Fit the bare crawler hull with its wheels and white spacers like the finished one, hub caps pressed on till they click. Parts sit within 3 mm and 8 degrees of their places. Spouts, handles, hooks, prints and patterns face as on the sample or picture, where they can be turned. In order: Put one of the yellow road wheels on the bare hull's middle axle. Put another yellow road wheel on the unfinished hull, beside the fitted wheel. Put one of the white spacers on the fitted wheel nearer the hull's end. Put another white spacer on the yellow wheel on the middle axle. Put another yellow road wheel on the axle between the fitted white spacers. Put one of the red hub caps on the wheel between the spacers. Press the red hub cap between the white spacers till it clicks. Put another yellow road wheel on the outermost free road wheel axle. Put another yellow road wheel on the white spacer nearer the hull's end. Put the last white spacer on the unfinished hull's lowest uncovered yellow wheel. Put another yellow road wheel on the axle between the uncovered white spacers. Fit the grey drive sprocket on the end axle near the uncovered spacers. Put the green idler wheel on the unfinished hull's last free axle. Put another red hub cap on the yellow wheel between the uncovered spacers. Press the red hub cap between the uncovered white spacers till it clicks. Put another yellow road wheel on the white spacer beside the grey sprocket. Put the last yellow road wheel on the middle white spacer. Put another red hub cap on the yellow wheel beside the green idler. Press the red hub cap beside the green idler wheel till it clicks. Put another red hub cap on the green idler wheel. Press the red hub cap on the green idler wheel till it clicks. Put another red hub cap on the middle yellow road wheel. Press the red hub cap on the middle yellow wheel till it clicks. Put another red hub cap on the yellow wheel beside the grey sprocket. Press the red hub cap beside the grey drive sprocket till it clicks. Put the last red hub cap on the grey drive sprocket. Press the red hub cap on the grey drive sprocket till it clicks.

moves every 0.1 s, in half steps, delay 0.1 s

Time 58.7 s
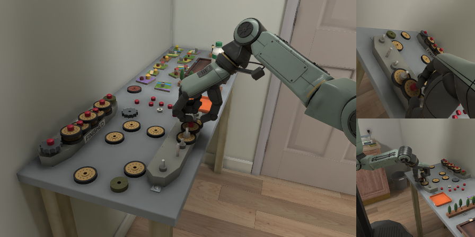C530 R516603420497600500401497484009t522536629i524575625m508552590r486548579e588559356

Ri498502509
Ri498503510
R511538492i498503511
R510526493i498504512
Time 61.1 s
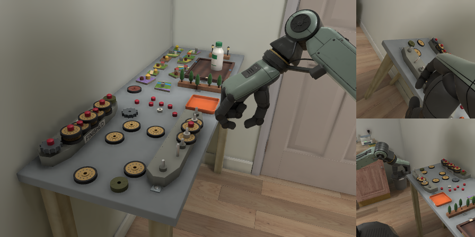C530 R541595402500600500401500484010t522536629i524577631m508552590r486548579e611560340

hold
hold
hold
hold
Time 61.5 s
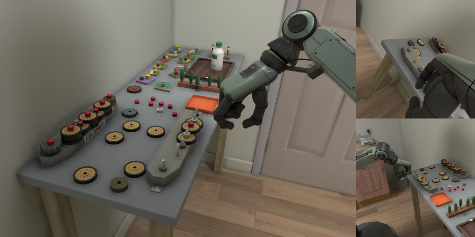C530 R541595403500600500401500484010t522536629i524577631m508552590r486548579e611560341

hold
hold
hold
hold
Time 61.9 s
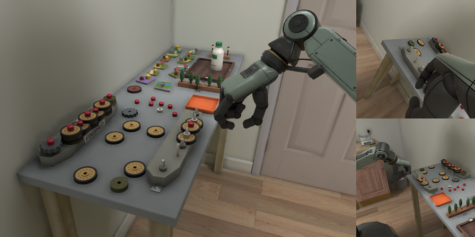C530 R540595403500600500401500484010t522536629i524577631m508552590r486548579e611560341

R491494504500496500500t500498500i499502500
R474490512500492500500t500494500i499506500
R449492522500486500500t500491502i499509500
R431494531500482500500t500490501i499511500
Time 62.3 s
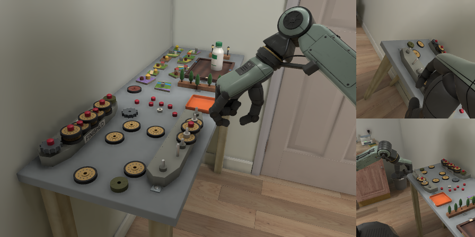C530 R535594405500600500402500478017t522531629i523582631m508552590r486548579e607560347

R418496538500478500500t498489504i498511504
R414498538500476500500t498491505i498508506
R412498539500474503500t499495504
R412502539500474503500t500497502
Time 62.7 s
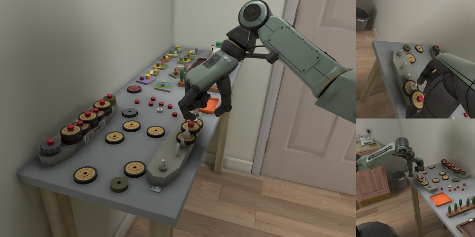C530 R516593413501600500408500460034t520520634i521593636m508552590r486548579e593558366

R414512538501476502500t500499501
R416524537501478502500
R425534533501480502500
R434538531501482502500
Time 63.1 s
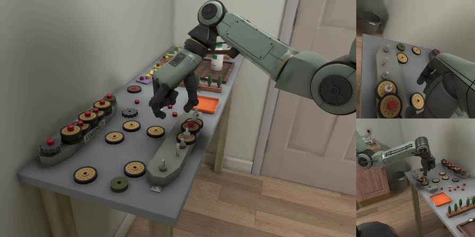C530 R499597421501600500416501446035t520519635i520593637m508552590r486548579e581553377

R446538525501484502500
R461532518500488503500
R478520511
R494508505
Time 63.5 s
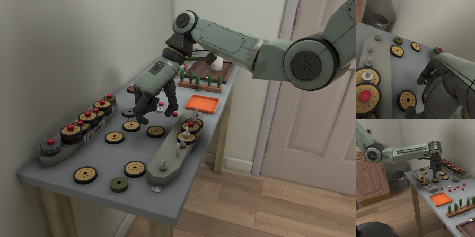C530 R489604426501600499422500437035t520519635i520593637m508552590r486548579e569546387

hold
hold
hold
R498524501
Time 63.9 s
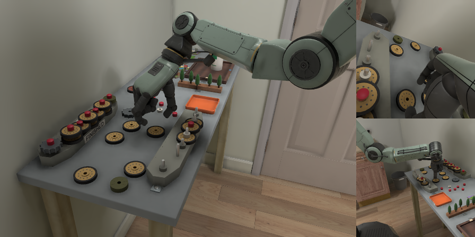C530 R488605426500600500422500438035t520519635i520593637m508552590r486548579e569546388

R498546501
R500548500
R500538500t501502496i501499497
R500528500t502505494i502496494
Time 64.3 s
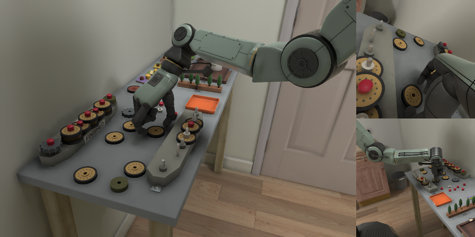C530 R488614426500600499422500438035t520519635i521593636m508552590r486548579e568545388

R500520500i501496494
Rt501505497i501495497
Rt500499502i500499501
Rt499501502i500496501m500500498r500500498
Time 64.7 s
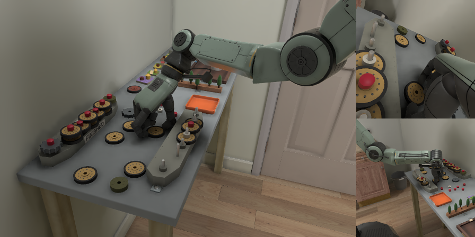C530 R488616426500600500422499438029t522523629i522591630m508552590r486548579e568544389

Rt499503502i500495501m500499496r500500496
Rt499504501i500495500
Rt500505499i501495498m500500496r500500496
R502504499m500500496r500500497
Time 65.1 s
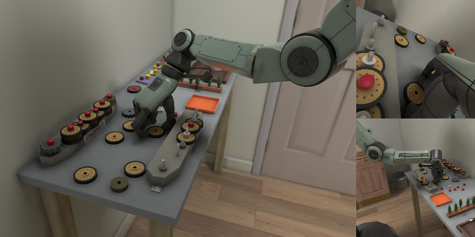C530 R488616426499600500422500438029t522523631i522590631m508552586r486548575e568545389

R502498499i501495498m500500496r500500497
R502488499500498500500m500500496r500501497
R500480497500500500500
R505466489500504500500m500500496r500501497
